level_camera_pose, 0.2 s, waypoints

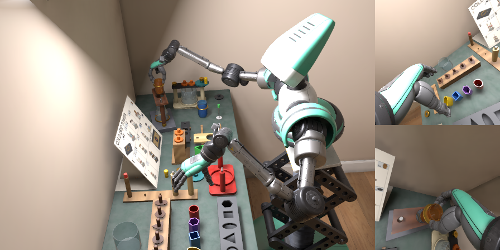R -228 960 1934, 1 100 0, -91 0 41, 41, tips 15 19 124, 24 75 125, 6 75 125, -10 43 56, -22 42 51. L -47 917 1043, 0 100 0, 100 0 0, 96, tips 15 12 123, 21 -106 124, 4 -106 125, -12 -107 122, -28 -104 102. Base. Camera 1226, -4 54 84, 100 8 0
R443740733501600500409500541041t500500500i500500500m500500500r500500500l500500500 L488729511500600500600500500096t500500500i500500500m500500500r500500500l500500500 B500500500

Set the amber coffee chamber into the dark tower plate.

R443743733501600501409501541027t502516497i499491498m500491498l501500500
